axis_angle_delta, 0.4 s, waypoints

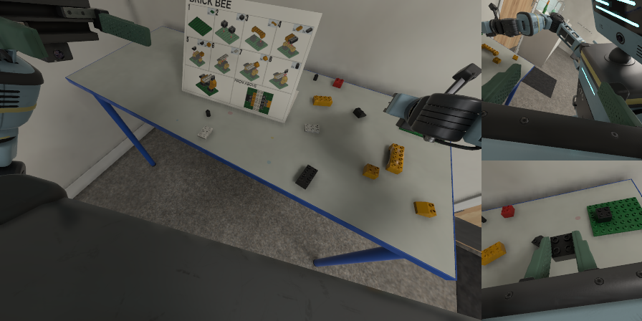R 700 -312 115, 82 -20 -53, -23 -97 1, 30. L 377 223 361, -16 -98 -7, -94 13 33, 110. Base. Camera 209 18 452, 52 14 -84, 26 -97 0

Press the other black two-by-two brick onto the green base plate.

right position: 4.0 -14.2 -1.8; rotation: 0.00 0.02 -1.00 2.2; gripper: 0.0
left position: 0.0 0.0 0.0
